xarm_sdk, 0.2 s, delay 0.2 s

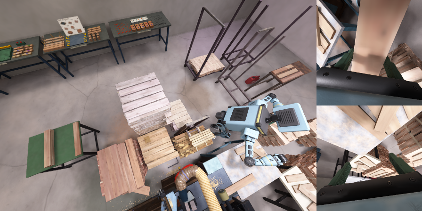R 431 -375 265, 50 11 -86, -30 95 -5, 102. L 384 208 142, -4 -42 -91, 9 90 -42, 76. Base. Camera -889 -1084 1716, -20 35 -92, 85 53 2
right.set_servo_cartesian([431.4, -375.3, 264.7, -177.0, 30.6, -161.2])
right.set_gripper_position(785)
left.set_servo_cartesian([384.4, 208.0, 141.8, -154.9, -0.2, 174.4])
left.set_gripper_position(584)
base.move(0.0, 0.0, 0.0)

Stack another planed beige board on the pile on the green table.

right.set_servo_cartesian([413.9, -464.8, 222.9, -176.7, 26.8, -151.9])
left.set_servo_cartesian([384.5, 208.3, 142.7, -154.9, -0.2, 174.4])
left.set_gripper_position(509)
